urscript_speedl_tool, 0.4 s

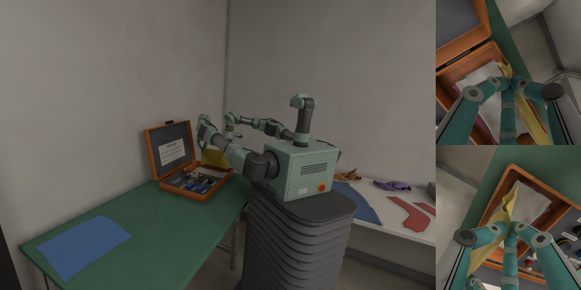R 72 438 1346, -11 99 1, -45 -4 -89, 0, tips 0 -11 147, 6 3 149, -4 6 149. L -92 447 1427, -3 93 36, 43 -31 85, 0, tips 0 12 147, 6 -3 148, -4 -3 148. Base. Camera 622, 1 28 96, 100 -4 0

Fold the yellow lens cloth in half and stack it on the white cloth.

speedl(in_tool([0.000, 0.000, 0.000, 0.00, 0.00, 0.00]), a=5) # right
rq_move(219) # right
set_thumb([0.000, 0.000, 0.000]) # right
set_index([0.000, 0.000, 0.000]) # right
set_middle([0.000, 0.000, 0.000]) # right
speedl(in_tool([-0.002, 0.002, -0.003, 0.00, 0.00, 0.00]), a=5) # left
rq_move(226) # left
set_thumb([0.000, 0.000, 0.000]) # left
set_index([0.000, 0.000, 0.000]) # left
set_middle([0.000, 0.000, 0.000]) # left
set_base([0.000, 0.000, 0.000])
